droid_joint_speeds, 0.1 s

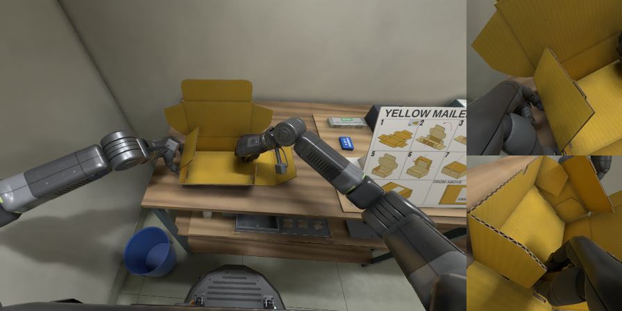R joints 46 24 -52 88 66 -62 -50, 500 -30 839, 26 3 -97, 5 100 4, 0, tips 16 40 124, 19 53 126, 5 51 124, -13 50 120, -27 52 109. L joints 47 58 -62 121 38 -61 68, 449 190 892, 3 -24 -97, -100 0 -3, 38, tips 14 -10 125, 14 -84 125, 6 -43 74, -10 -40 66, -22 -39 59. Torso joints 316. Base. Head 2 50. Camera 76 3 1401, 62 2 -79, 3 -100 0

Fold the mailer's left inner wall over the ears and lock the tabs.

[0.00, 0.00, 0.00, -0.01, 0.01, 0.00, -0.01, 1.00, 0.000, 0.000, 0.000, 0.000, 0.000, 0.000, 0.000, 0.000, 0.000, 0.000, 0.000, 0.000, 0.000, 0.000, 0.000, -0.43, 0.26, 0.08, 0.74, -0.70, -0.25, 0.76, 0.60, 0.000, 0.000, 0.000, 0.000, 0.000, 0.000, 0.000, 0.000, 0.000, 0.000, 0.000, 0.000, 0.000, 0.000, 0.000, 0.000, 0.000, 0.000, 0.00, 0.00, 0.00]
